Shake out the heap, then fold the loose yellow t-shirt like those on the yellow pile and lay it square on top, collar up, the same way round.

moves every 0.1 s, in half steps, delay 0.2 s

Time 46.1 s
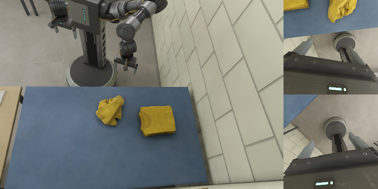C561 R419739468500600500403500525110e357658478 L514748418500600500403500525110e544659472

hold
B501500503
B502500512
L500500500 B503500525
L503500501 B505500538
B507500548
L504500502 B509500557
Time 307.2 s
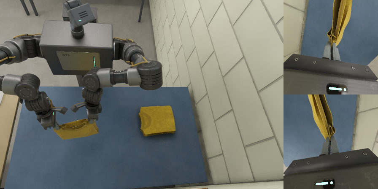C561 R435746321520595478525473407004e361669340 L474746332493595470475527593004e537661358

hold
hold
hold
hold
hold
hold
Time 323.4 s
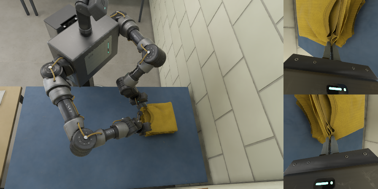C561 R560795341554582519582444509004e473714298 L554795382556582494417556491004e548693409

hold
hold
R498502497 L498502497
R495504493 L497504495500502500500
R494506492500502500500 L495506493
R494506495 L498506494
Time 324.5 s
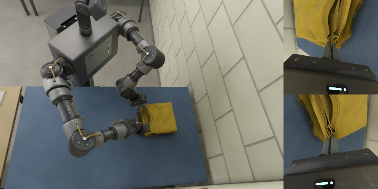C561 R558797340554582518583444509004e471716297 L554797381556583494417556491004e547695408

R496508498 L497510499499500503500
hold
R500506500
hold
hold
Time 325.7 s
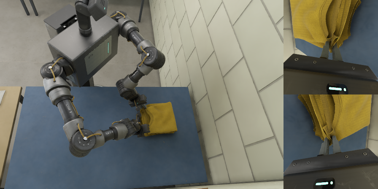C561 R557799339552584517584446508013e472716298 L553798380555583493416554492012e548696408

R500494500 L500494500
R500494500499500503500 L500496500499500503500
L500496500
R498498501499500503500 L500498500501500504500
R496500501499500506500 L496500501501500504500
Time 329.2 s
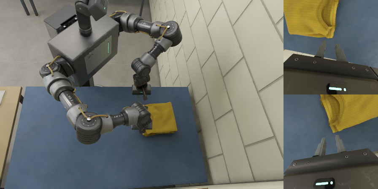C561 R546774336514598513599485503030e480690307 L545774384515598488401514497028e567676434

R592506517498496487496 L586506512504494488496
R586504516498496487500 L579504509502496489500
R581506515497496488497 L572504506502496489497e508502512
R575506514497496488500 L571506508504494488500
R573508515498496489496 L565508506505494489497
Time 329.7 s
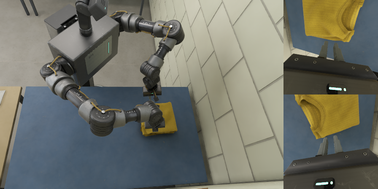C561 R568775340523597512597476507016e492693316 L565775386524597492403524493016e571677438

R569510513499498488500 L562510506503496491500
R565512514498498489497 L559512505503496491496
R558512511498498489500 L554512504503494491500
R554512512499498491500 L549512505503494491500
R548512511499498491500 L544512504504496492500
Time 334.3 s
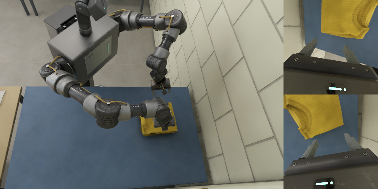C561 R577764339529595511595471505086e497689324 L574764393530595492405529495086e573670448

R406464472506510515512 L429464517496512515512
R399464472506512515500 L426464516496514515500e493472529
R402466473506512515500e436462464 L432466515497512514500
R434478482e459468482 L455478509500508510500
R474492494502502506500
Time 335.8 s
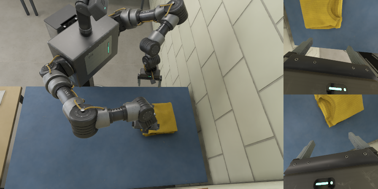C561 R548752331515598513599486493110e477677310 L553752398513598486401514507110e571661458

L498500501
hold
hold
hold
hold
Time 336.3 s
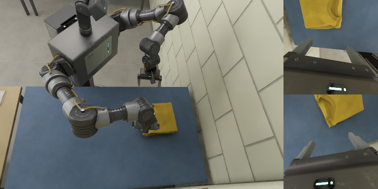C561 R548752331515598513599486493110e477677310 L552752398513598486401514507110e571661458

hold
hold
hold
hold
hold
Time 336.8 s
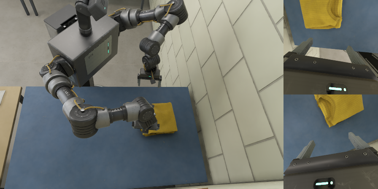C561 R548752331515598513599486493110e477677310 L552752398513598486401514507110e571661458

done
